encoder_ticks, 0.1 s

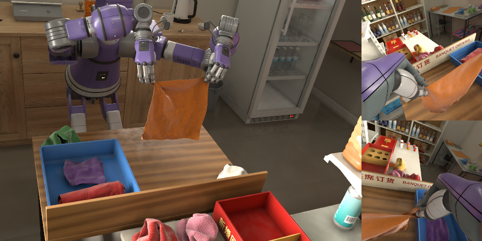R joints 149 12 -79 88 78 -102 99, 535 47 353, 8 19 -98, 92 -39 0, 0, tips 14 43 124, 21 51 126, 4 48 125, -13 47 122. L joints 112 56 -29 93 87 -101 29, 523 280 343, -6 -33 -94, -98 18 0, 0, tips 15 -43 125, 21 -53 126, 4 -46 125, -12 -47 121. Torso joints 340. Base. Camera 1634 -404 927, -75 41 -52, 39 91 16
3749,2188,1145,3052,2930,886,3176,0,14,43,124,21,51,126,4,48,125,-13,47,122,3320,2690,1721,3110,3040,899,2374,0,15,-43,125,21,-53,126,4,-46,125,-12,-47,121,340,0,0,2048

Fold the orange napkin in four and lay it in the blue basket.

3749,2188,1145,3052,2930,886,3176,0,17,61,117,20,38,120,5,43,122,-13,48,122,3320,2689,1721,3110,3039,899,2374,0,17,-62,117,20,-40,121,4,-42,123,-12,-47,121,340,0,0,2048
